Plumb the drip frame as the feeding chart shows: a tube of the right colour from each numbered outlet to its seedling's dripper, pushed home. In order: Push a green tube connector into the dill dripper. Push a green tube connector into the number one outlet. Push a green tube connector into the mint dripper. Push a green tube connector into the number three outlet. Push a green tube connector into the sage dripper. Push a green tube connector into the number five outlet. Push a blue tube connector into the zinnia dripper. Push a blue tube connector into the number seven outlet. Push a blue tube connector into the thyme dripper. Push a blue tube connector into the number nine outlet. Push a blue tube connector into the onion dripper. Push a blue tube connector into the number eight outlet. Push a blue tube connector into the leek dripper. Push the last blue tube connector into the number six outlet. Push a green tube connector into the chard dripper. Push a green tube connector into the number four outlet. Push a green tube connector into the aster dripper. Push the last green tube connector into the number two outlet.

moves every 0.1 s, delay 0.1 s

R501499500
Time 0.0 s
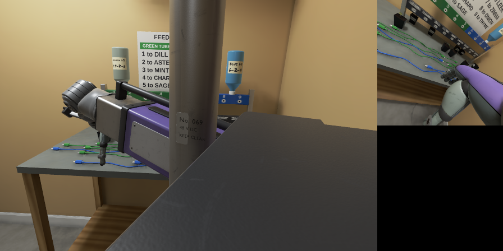C516 R439571400500600500543500590093t515490622i521603619m504605623r487605619l472601598e453525361

Rm500499500
Ri498500500m500485501r500493502l500498501
Ri496500500m500461494r500464501l501481507
Ri495500500m501442477r501442485l504457503
Rm502448466r503438464l509439482
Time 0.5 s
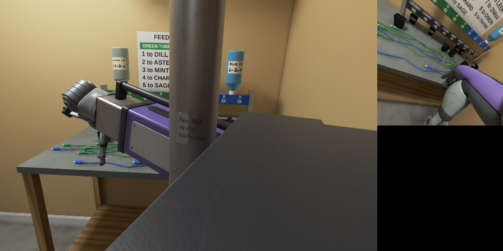C516 R439571400500600500543500590086t515490622i519603619m504579622r487585623l472591603e452525361

Rm502469470r504460461l509450468
Ri499500500m501488483r503483471l507473470
Rm501496493r501495487l503492483
hold
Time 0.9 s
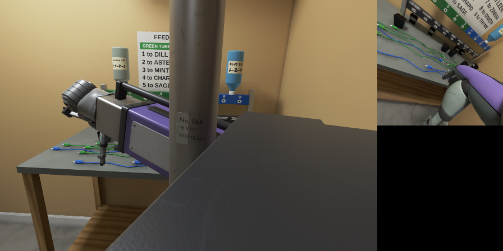C516 R439571400500600500543500590065t515490622i516603619m506537589r491532582l481533575e452525361

Rr500499497 B500501500
Rl501500498 B498505500
Rl501500499 B496510500
B494514500
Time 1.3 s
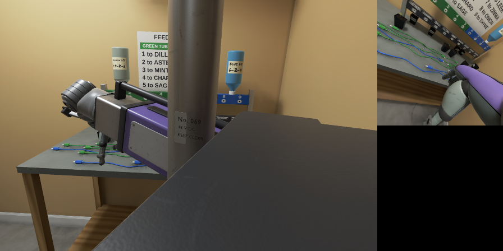C516 R438571400500600500543500590065t515490622i516603619m506536587r491531579l481532571e452525361

B493519500
B491524500
B489528500
B487532500
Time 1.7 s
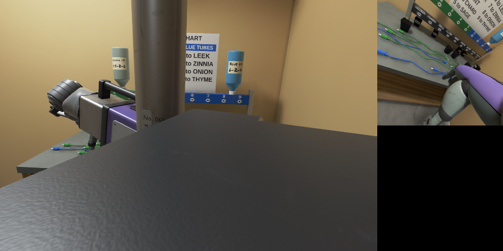C516 R427571401500600500543500590065t515490622i516603619m506536587r491531578l481532571e440526362

B486536500
B484541500
B483543500
B482546500
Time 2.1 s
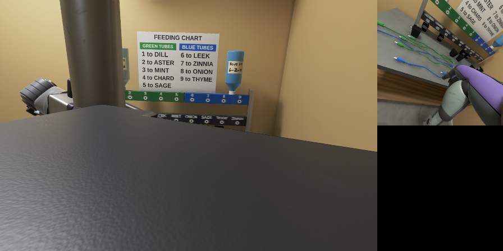C516 R411571402500600500543500590065t515490622i516603619m506536587r491531578l481532571e427526363

B481550501
B480552501
B479554500
B478556500
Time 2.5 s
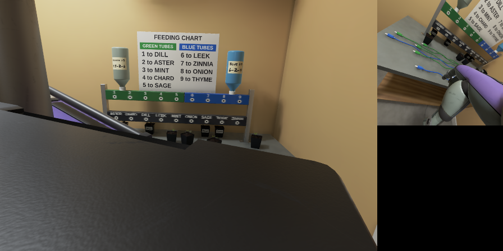C516 R388571403500600500543500590065t515490622i516603619m506536587r491531578l481532571e404525364

B478557500
B478558500
B477559500
B477559500
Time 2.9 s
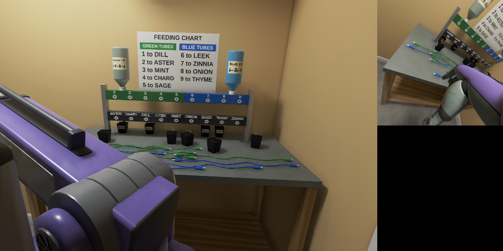C516 R362571405500600500543500590065t515490622i516603619m506536587r491531578l481532571e378525366

B477558500
B478557500
B478557500
B478555501
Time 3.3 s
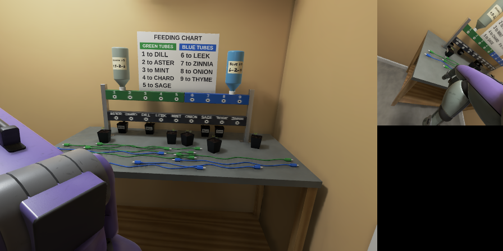C516 R336570407500600500543500590065t515490622i516603619m506536587r491531578l481532571e352525368

B479552501
B481550500
B482548500
B483545500
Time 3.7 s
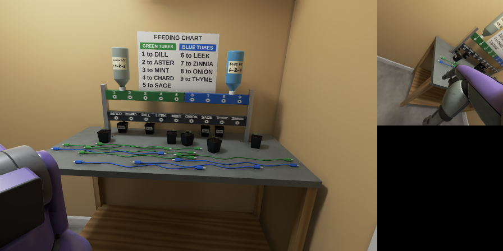C516 R311571409500600500543500590065t515490622i516603619m506536587r491531578l481532571e327525369

B484542500
B485539500
B486534500
B488530500
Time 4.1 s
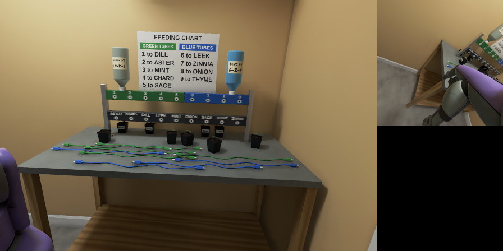C516 R292571410500600500543500590065t515490622i516603619m506536587r491531578l481532571e308525371

B490526500
B492522500
B494516500
B495512500
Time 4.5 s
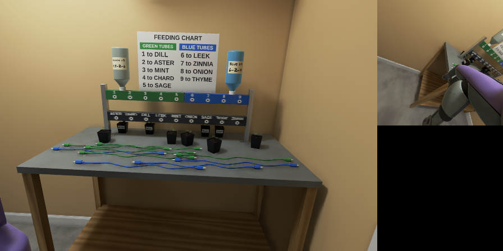C516 R281571411500600500543500590065t515490622i516603619m506536587r491531578l481532571e296525372

B497507500
hold
hold
R510497505500499501500t500501500
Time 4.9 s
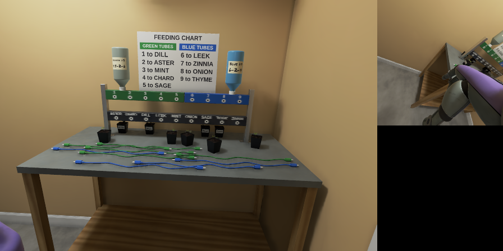C516 R279571411500600500543500590065t515490622i516603619m506536587r491531578l481532571e292525372

R518494512500499502500t500504500i500496501
R527492519500498503500t500508500i500493502
R533492524501497504500t500510500i500491503
R538492529501497505500t500511499i499492502
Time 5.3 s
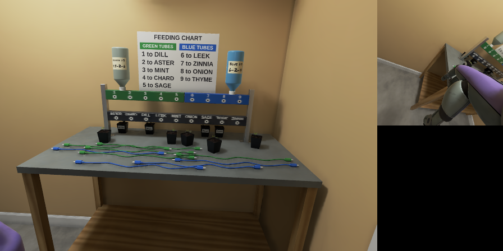C516 R287568417497600500540502592057t515496622i516598620m506536587r491531578l481532571e299524376

R541492533501497505500t500510495i499492500
R542492536501497504500t500511488i499491493
R541493536502497504500t500510487i500490488
R541495536502498504500t501510489i501490485
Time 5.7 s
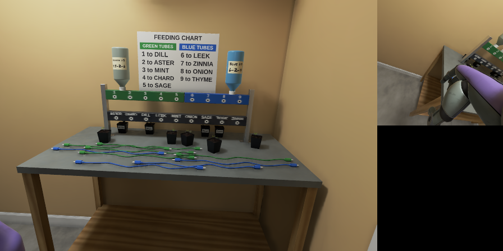C516 R303565432490599500536504593037t515510615i515587619m506536587r491531578l481532571e317521386

R542496535502498504500t501509493i502490489
R544496535502497504500t501510495i502490494
R545496533502497504500t501510497i501490498
R546498530502497504500t501504499i501495500
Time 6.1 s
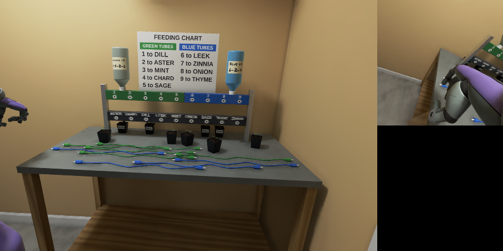C516 R320564448483599501531505595019t516521605i517574605m506536587r491531578l481532571e334521398

R548500527502497503500t501504499i501495500
R550503524503497503500
R551505521503498504500
R551507520503498504500t500501500
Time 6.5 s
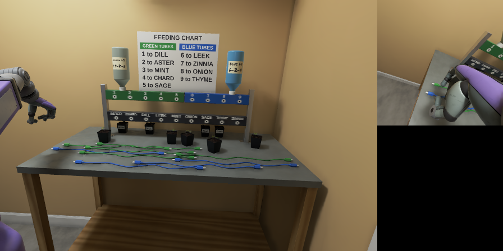C516 R340564460478597502526504596011t517526604i518568605m506536587r491531578l481532571e353521407

R551509519503497504500t500502499i501495498m500500498r500500498l501500499
R550511519503497504500t500498500i500499500m500501500r500500499l501500500
R549513520503498504500t500500501
R549515521503498504500t500500501i499502501m500500501
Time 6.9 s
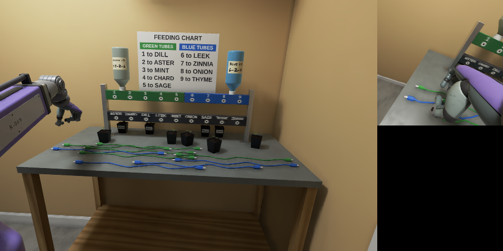C516 R361569470471596504522502598009t517527603i518566605m507536586r491531578l482532570e373526414

R548516521502497504500
R548516522502497504500
R547517523503498505500
R546518522502498505500
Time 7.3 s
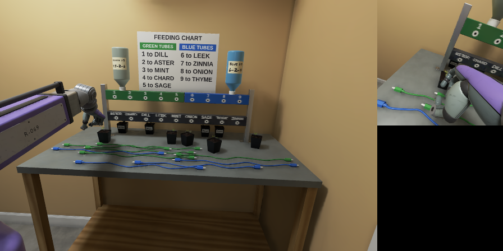C516 R381576480464593505517501598009t517528604i518567605m507536587r491531578l482532570e393533423

R545519522502498504500
R539519520502498504500
R531519516501498503500
R521517511501499502500
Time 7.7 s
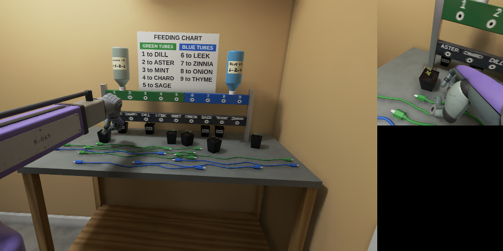C516 R398584490458590506514500599009t517528604i518567605m507536587r491531578l482532570e411541433

R513514507
R506507503500500500500
hold
hold
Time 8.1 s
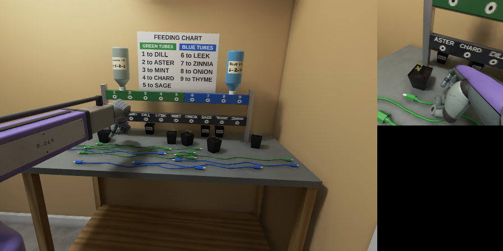C516 R402590493456590505513500599009t517528604i518567605m507536587r491531578l482532570e418546438

hold
hold
hold
R500498498
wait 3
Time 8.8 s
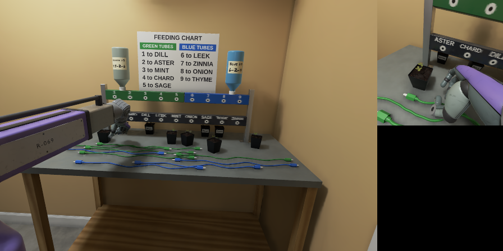C516 R402589493457590506513500599009t517528604i518567605m507536587r491531578l482532570e417546438

R498504496
R495511493
R490519493
R487524495
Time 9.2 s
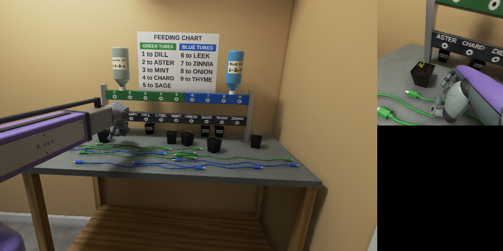C516 R400593491457590506513500599009t517528604i518567605m507536587r491531578l482532570e416548436

R490521497
R495513498
R498507499
R499504499
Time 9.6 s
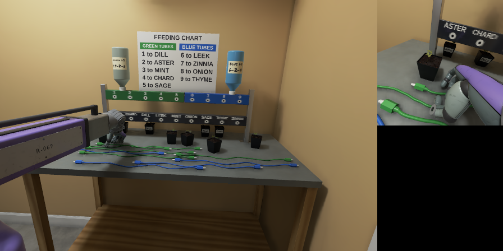C516 R397601490457590506513500599009t517528604i518567605m507536587r491531578l482532570e413555435

hold
R500499499
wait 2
R500500499
R500501499
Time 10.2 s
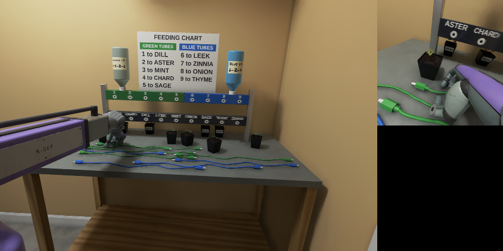C516 R396602490457590505513500599009t517528604i518567605m507536587r491531578l482532570e412556435

R500501499
R501501499
R500502499
R500499499
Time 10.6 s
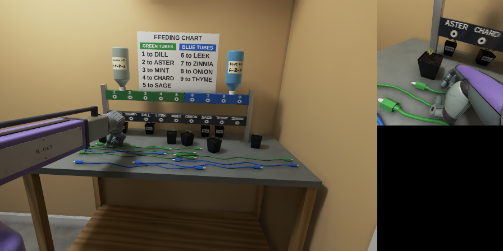C516 R396602490457590505513500599009t518528604i518567605m507536587r491531578l482532570e413557435

hold
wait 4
Rt500501500
Rt500504500i501496499
Rt500505500i501495499
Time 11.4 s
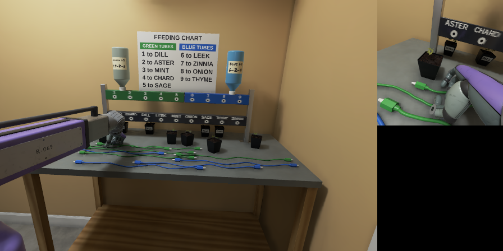C516 R396602490457590505513500599009t518528604i518567605m507536587r491531578l482532570e412557435

R500499500
R500499500i501495500
Ri501496500
Rt500502500i501495499
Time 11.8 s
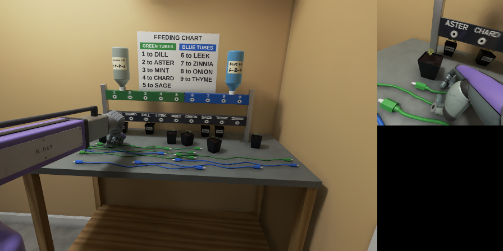C516 R396602490457590505513500599002t518532604i519562604m507536587r491531578l482532570e412557435

Rt500503500i500495499
Rt500504500i500495499
Rt499504500i500495499
Rt500504500i501495499
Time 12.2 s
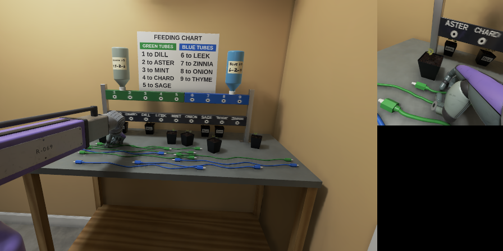C516 R396602490457590505513500599000t518534604i519556604m507536587r491531578l482532570e412557435

R501498499t500504499i501495498
R501499499t500504499
Rt499504499
R500499499t499505499
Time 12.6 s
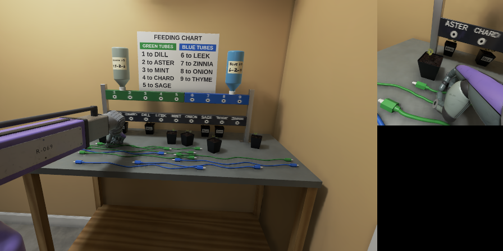C516 R396602490457590505513500599000t518538605i520552603m507536587r491531578l482532570e412556435

Rt500501498
Rt501504497i501496497m500500498r500500498l501500499
Rt501506495i501494495m500498496r500499496l502499496
Rt501507495i501494495m500498496
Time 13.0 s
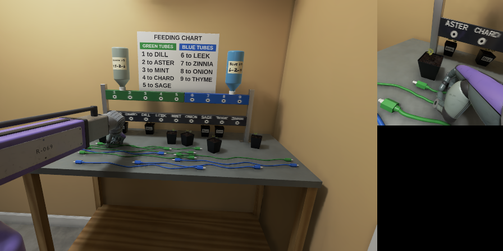C516 R396602490457590505513500599000t518538604i520551602m507536586r491531577l482532570e412557435

Rt500507496m500498496r500499496l502499496
Rm500498496r500499496l502499496
Rm500498496r500499496l501499496
Rm500499496r500499496l501499496
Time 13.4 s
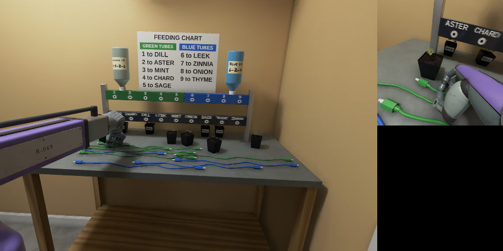C516 R396602490457590505513500599000t518539604i521551602m507534581r492530573l483531565e412557435

R500499500497500501500m500499496r500499496l501500496
R500498501490500502500m500499496r500499496
R501498502485500502500m500499496r500499496l501500498
R501499502484500502500m500499496r500499496l500501498
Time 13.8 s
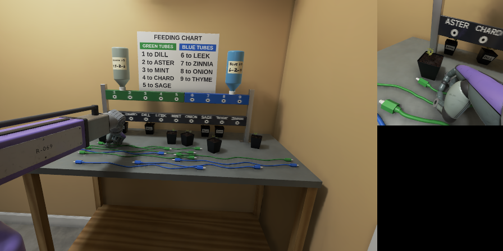C516 R396602490455590500513507599000t518539604i521551602m507532577r492529569l484530560e413555438

R501500501488499502500r500500496
R501501499m500500497l500501499
R501501499r500500497
R500501499500500500500m500501498r500500497
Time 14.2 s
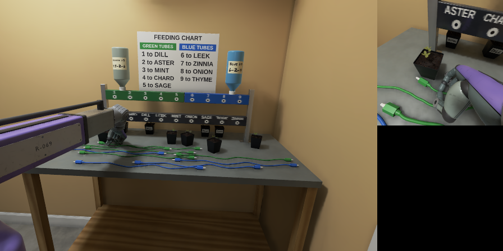C516 R396602491454587485512523596000t518539604i521551602m507531573r492528566l483531557e414553446

R500501499m500501498
Rl501500500
R500501499t500506497i500495497
R500502499t500506496i500494496
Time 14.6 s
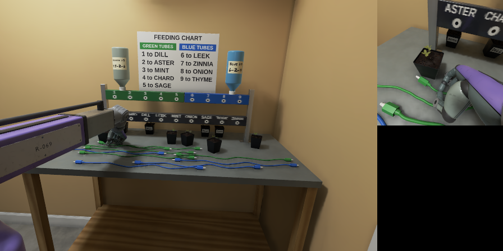C516 R396603491454587485512523596000t518539604i521551602m507532570r492528564l483531557e414553446

R500499499t500507496i500494496
hold
hold
hold
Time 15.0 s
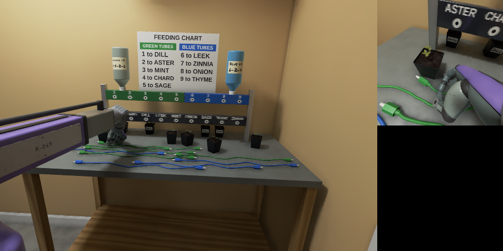C516 R396603491454587485512523596000t518539604i521551602m507532570r492528564l483531556e414553446

hold
hold
R504500498
R507500498
R511500497
